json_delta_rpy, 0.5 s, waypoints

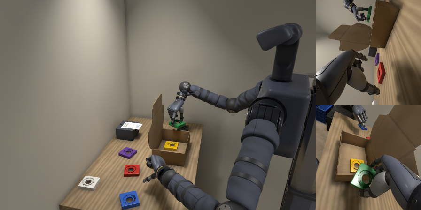R 552 -168 970, -9 10 -99, 23 97 8, 48, tips 16 4 125, 15 89 126, 6 45 63, -10 43 56, -22 41 51. L 504 247 923, 78 -5 -62, -24 89 -38, 61, tips 15 5 124, 15 -99 125, 6 -43 74, -10 -40 66, -22 -40 59. Base. Camera 31 1006 1618, 45 -81 -39, -87 -48 0

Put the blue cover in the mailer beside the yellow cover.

{"right": {"position": {"x": -5.8, "y": 58.9, "z": -0.3}, "rotation": {"roll": -2.4, "pitch": 1.9, "yaw": 18.2}, "grip": 0.34, "thumb": {"thumb_x": -1.0, "thumb_y": 21.0, "thumb_z": -1.0}, "index": {"index_x": 2.0, "index_y": -21.0, "index_z": -1.0}, "middle": {"middle_x": 0.0, "middle_y": 0.0, "middle_z": -0.1}, "ring": {"ring_x": -0.1, "ring_y": 0.2, "ring_z": -0.3}, "little": {"little_x": 0.4, "little_y": 0.0, "little_z": 0.0}}, "left": {"position": {"x": -8.5, "y": 69.7, "z": -15.3}, "rotation": {"roll": 8.9, "pitch": 4.1, "yaw": 16.2}, "thumb": {"thumb_x": 0.1, "thumb_y": 0.0, "thumb_z": 0.0}, "index": {"index_x": 0.2, "index_y": 0.7, "index_z": 0.1}, "middle": {"middle_x": 0.0, "middle_y": 0.0, "middle_z": 0.1}, "ring": {"ring_x": -0.1, "ring_y": -0.1, "ring_z": -0.1}, "little": {"little_x": 0.6, "little_y": 0.3, "little_z": -0.4}}}
